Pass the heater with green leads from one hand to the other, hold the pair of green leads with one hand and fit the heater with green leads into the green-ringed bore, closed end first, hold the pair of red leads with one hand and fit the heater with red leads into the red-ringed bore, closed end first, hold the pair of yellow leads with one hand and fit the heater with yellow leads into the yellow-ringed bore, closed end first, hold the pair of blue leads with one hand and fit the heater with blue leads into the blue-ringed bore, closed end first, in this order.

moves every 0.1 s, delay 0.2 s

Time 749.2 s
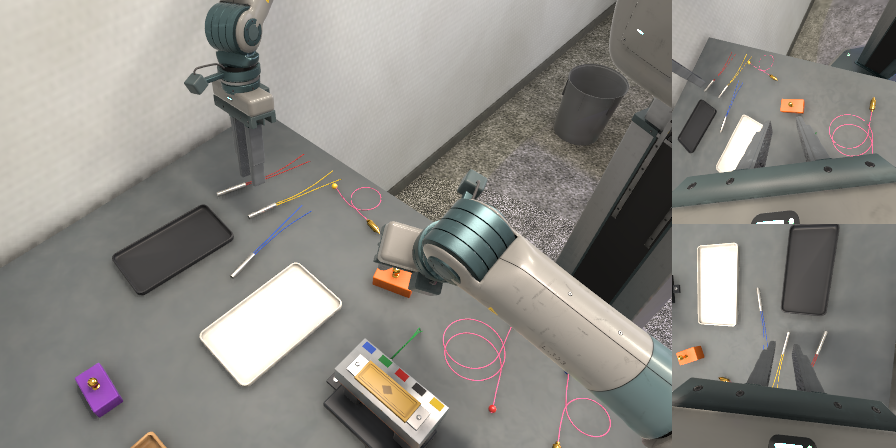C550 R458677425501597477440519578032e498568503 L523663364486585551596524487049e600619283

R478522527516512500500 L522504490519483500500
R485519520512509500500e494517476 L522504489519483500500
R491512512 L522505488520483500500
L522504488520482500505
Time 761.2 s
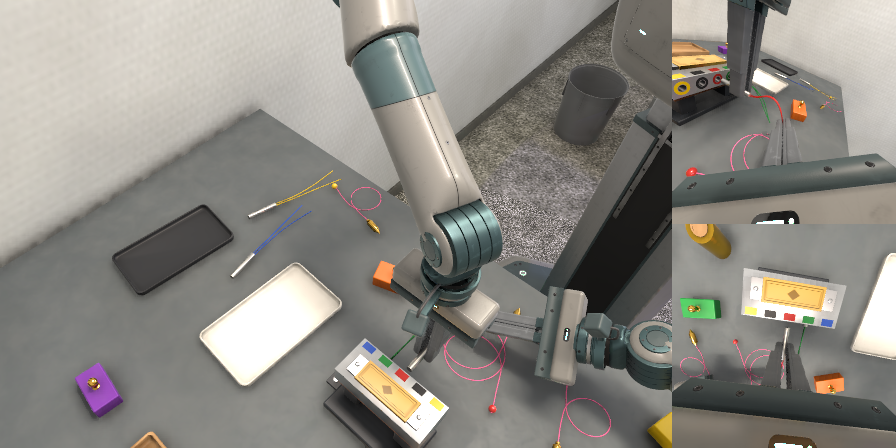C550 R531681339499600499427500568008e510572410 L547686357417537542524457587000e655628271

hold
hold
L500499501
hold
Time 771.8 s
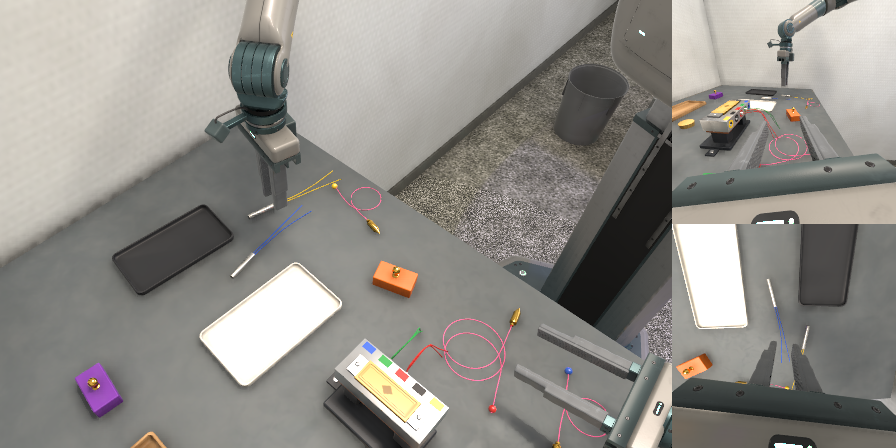C550 R468680415500600499446501584028e494567484 L565670335424517562560483578059e699637290

R489515517500502501500
hold
R498503505
hold
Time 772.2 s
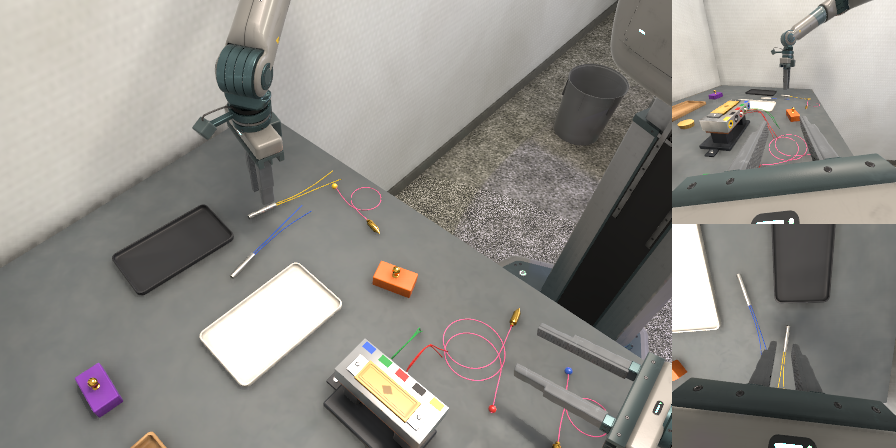C550 R463686422500600499448501586028e494571487 L565670335424517562560483578059e699637290

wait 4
R501499500
R501499499
hold
hold
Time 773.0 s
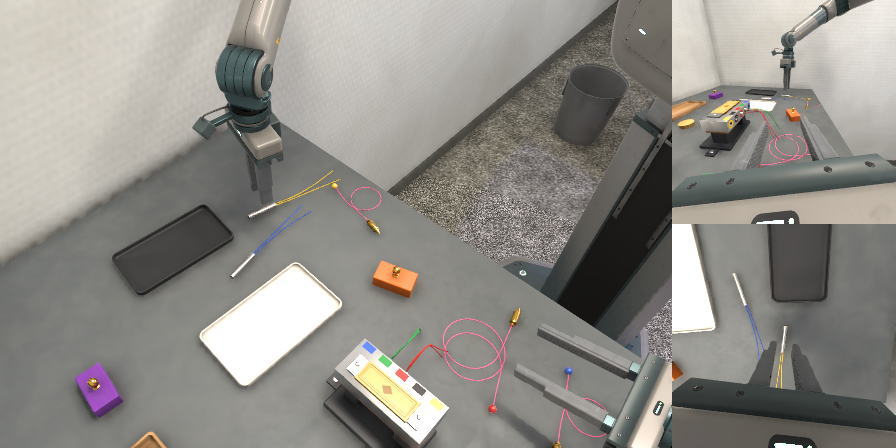C550 R463686422499600499449500586028e494572487 L565670335424517562560483578059e699637290

R501499500
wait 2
R503505501500499500500
R504513502501498500497
R505523503e500522496 L501498500501500499500
R505530504501498500500e501528497
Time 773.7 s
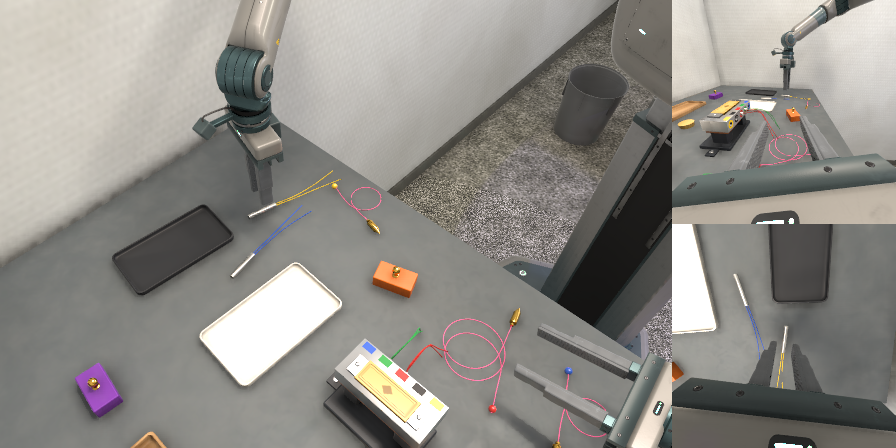C550 R463687422499600499448500586028e494572487 L565670335424517562560483578059e699637290

R504528503e501528497
R503522503500499500500e501520497 L500499501
R502513501
hold
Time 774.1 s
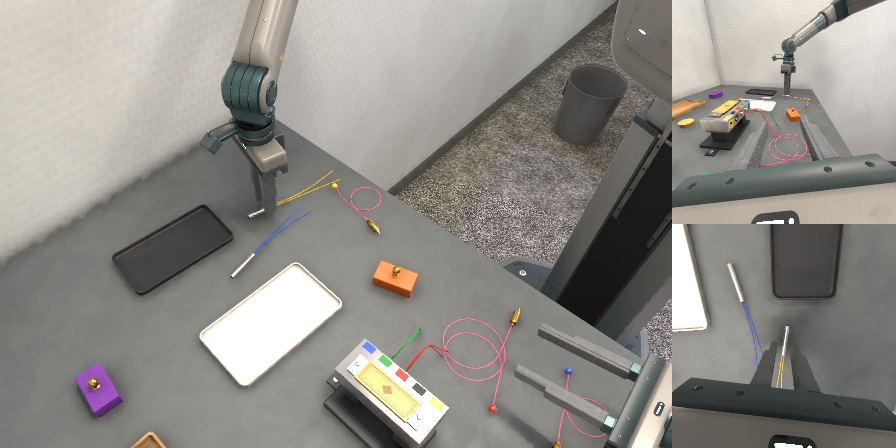C550 R465695423500600501447500585025e495580486 L565670335424517562560482578059e699636290

hold
hold
R500500500500500500475
hold
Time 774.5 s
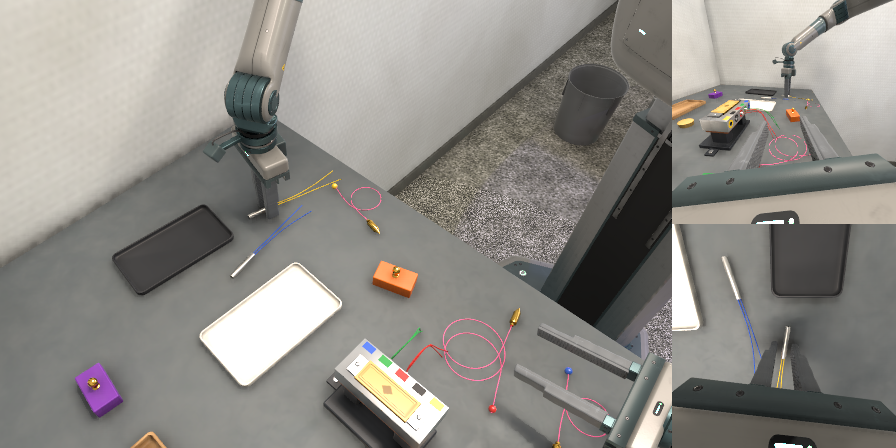C550 R465698423500600500446500584025e495581486 L565670335424517562560482578059e698637290

hold
R501499501
hold
hold
hold
